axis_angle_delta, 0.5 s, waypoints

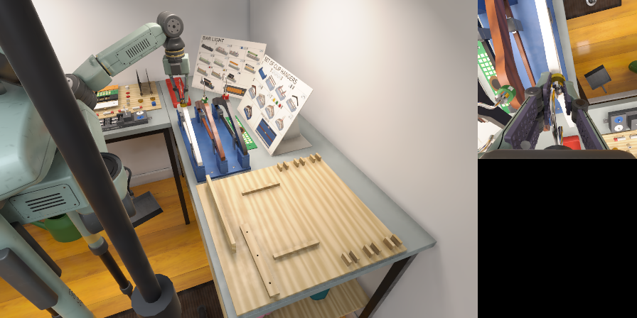R 507 415 239, -1 0 -100, -96 27 0, 16. Base. Camera 376 -520 681, 27 73 -63, 93 -37 -3

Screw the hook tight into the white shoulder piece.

position: 0.0 0.2 0.0; rotation: -0.01 -0.01 -1.00 59.5; gripper: 0.0
base: 0.0 0.0 0.0
